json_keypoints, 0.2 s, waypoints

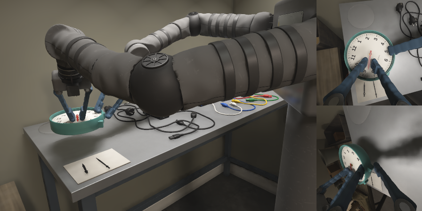R 665 -51 103, 42 48 -77, -51 -58 -64, 30. L 711 47 122, 23 -37 -90, -87 -49 -1, 12. Camera 326 694 361, 18 -94 -29, -98 -17 -4
{"right": {"points": [614.9, -108.3, 195.3, 678.0, -36.3, 118.8, 652.9, -65.0, 87.1]}, "left": {"points": [683.8, 92.3, 230.1, 697.1, 39.6, 122.0, 724.9, 55.4, 122.4]}}

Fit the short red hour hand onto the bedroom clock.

{"right": {"points": [613.9, -107.9, 195.5, 677.1, -36.6, 118.8, 653.0, -64.3, 88.1]}, "left": {"points": [695.2, 70.9, 235.6, 703.1, 28.5, 122.5, 730.8, 44.5, 123.0]}}
